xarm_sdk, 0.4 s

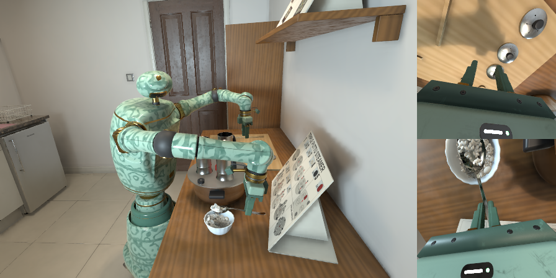R 619 -352 897, -17 -5 -98, -25 97 -1, 10. L 529 285 948, 0 0 -100, 48 -88 0, 40. Base. Camera 694 -1002 1388, -28 90 -33, 96 28 -6
right.set_servo_cartesian([618.8, -352.4, 896.5, -179.7, -10.0, -165.7])
right.set_gripper_position(74)
left.set_servo_cartesian([528.7, 284.6, 948.2, 179.9, 0.3, 28.4])
left.set_gripper_position(311)
base.move(0.0, 0.0, 0.0)

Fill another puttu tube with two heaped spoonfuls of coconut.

right.set_servo_cartesian([618.9, -352.7, 918.0, -180.6, -5.4, -165.6])
right.set_gripper_position(0)
left.set_servo_cartesian([528.2, 284.6, 948.4, 179.9, 0.2, 28.4])
base.move(0.1, 0.0, 0.0)
